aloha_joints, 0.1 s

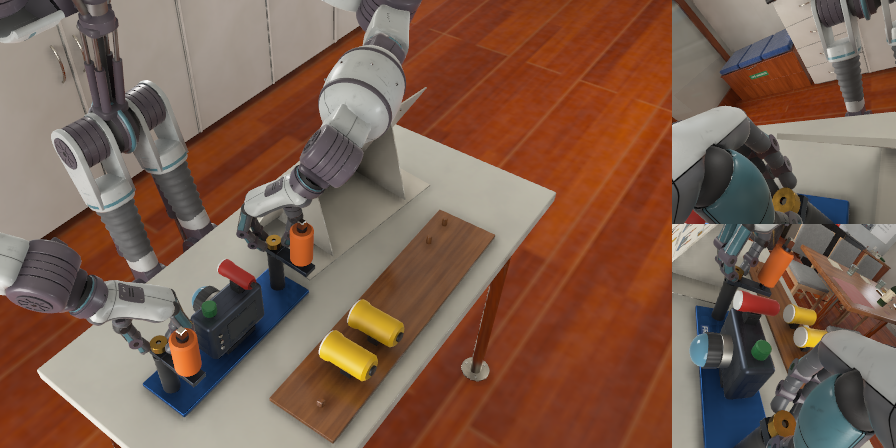R joints 92 84 -114 117 90 -28 -26, 480 -370 152, 0 0 -100, 63 78 0, 23, tips 21 35 153, 34 79 154, 8 78 153. L joints 77 26 -90 98 105 -73 -78, 479 -69 154, 0 1 -100, 81 59 0, 23, tips 22 -35 153, 33 -79 154, 8 -79 154. Torso joints 558. Base. Camera 1124 -718 1080, -43 57 -70, 80 60 0
[1.344, 0.456, -1.570, 1.709, 1.830, -1.277, -1.364, 0.20, 0.022, -0.035, 0.153, 0.033, -0.079, 0.154, 0.008, -0.079, 0.154, 1.605, 1.461, -1.990, 2.049, 1.577, -0.481, -0.452, 0.19, 0.021, 0.035, 0.153, 0.034, 0.079, 0.154, 0.008, 0.078, 0.153, 0.558, 0.000, 0.000, 0.000]

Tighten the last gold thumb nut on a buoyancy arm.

[1.337, 0.514, -1.569, 1.777, 1.769, -1.135, -1.144, 0.22, 0.022, -0.035, 0.153, 0.033, -0.080, 0.154, 0.008, -0.081, 0.154, 1.597, 1.425, -1.955, 1.981, 1.880, -0.601, -0.903, 0.23, 0.021, 0.034, 0.153, 0.034, 0.082, 0.154, 0.008, 0.082, 0.153, 0.557, 0.000, 0.000, 0.000]
